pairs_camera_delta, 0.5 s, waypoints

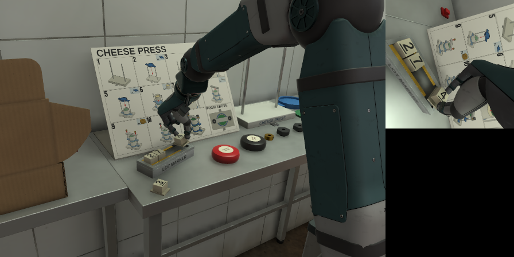R -33 13 872, 26 76 59, -82 -14 55, 12, tips 15 26 124, 15 62 126, 7 44 67. Base. Camera 430, 5 -91 -40

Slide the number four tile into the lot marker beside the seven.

position x=-4 y=+6 z=+5 rotation rx=+0.5 ry=-0.5 rz=+0.2 grip=-12 thumb thumb_x=+0 thumb_y=+4 thumb_z=-1 index index_x=+1 index_y=-6 index_z=-2 middle middle_x=+0 middle_y=+0 middle_z=+0
